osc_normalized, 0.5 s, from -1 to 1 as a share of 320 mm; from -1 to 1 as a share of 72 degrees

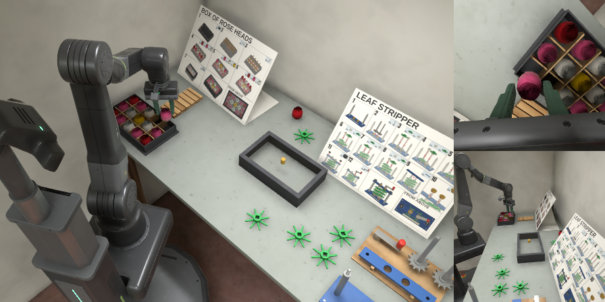R 455 -21 112, 0 -1 -100, -26 97 -1, 41. Base. Camera -513 -497 1151, 62 16 -77, 25 -97 0

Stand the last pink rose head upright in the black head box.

[0.048, 0.126, -0.023, 0.000, 0.000, 0.000, 0.36, 0.000, 0.000, 0.000]
